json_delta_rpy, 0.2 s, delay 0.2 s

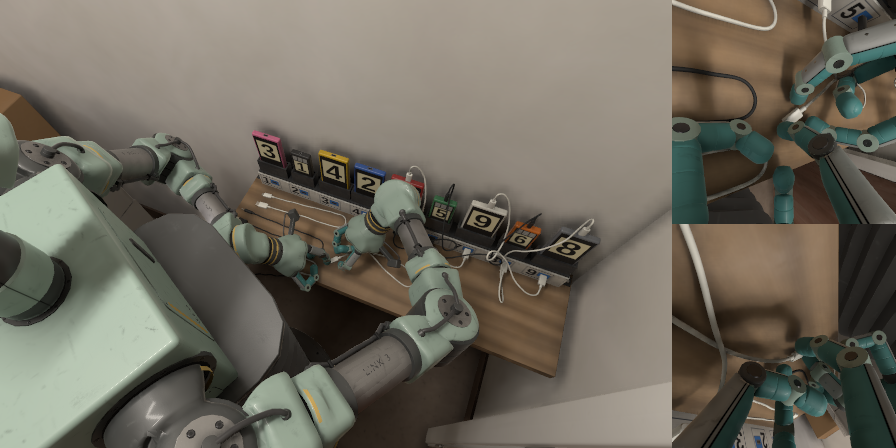R 412 14 816, -43 23 -88, -77 41 48, 31, tips 0 28 103, 18 11 146, -18 10 146. L 368 37 815, 60 -32 -73, 64 -35 68, 10, tips 0 0 147, 16 -10 108, -17 -10 109. Base. Camera 169 -295 1705, 28 39 -88, 75 -66 -5

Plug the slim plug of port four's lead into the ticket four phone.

{"right": {"grip": 0.15, "index": {"index_x": -8.0, "index_y": -5.1, "index_z": -1.0}, "middle": {"middle_x": 9.2, "middle_y": -4.9, "middle_z": -1.6}}}
